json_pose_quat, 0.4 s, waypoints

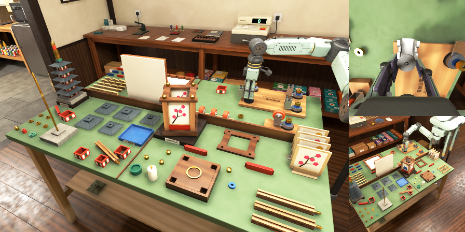R 605 -267 69, 0 0 -100, -9 -100 0, 43. Base. Camera 615 829 642, 30 -77 -56, -94 -33 -5
{"arm": {"position": [0.605, -0.267, 0.069], "rotation": [0.000, 0.999, -0.045, 0.002], "gripper": 0.043}, "base": [0.000, 0.000, 0.000]}

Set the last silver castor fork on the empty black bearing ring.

{"arm": {"position": [0.605, -0.267, 0.064], "gripper": 0.036}}
